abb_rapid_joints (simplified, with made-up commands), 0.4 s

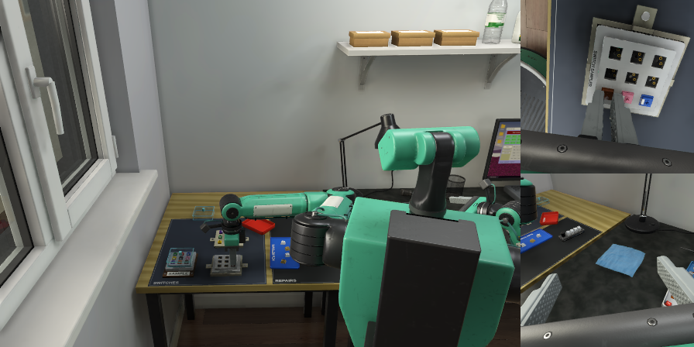R joints 29 34 -19 134 -117 64 -11, 516 -90 245, 51 80 -31, 86 -48 17, 110. L joints 76 -4 94 124 104 94 -9, 291 569 46, -1 0 -100, 94 35 -1, 9. Torso joints 516. Base. Camera -805 72 924, 86 31 -42, 33 -94 -1
T_ROB_R: MoveAbsJ [28.9,34.2,-19.2,134.4,-116.7,63.9,-10.5], v10, fine, tool0;
T_ROB_R: g_MoveTo 110.0;
T_ROB_L: MoveAbsJ [75.8,-4.3,94.2,124.3,104.4,93.6,-9.4], v10, fine, tool0;
T_ROB_L: g_MoveTo 9.2;
Set_torso [516.4];
Set_base [0.0,0.0,0.0];

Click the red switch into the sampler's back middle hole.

T_ROB_L: MoveAbsJ [79.7,-3.6,92.4,117.1,100.7,92.0,16.7], v150, fine, tool0;
T_ROB_L: g_MoveTo 9.6;
Set_base [0.1,0.1,0.0];
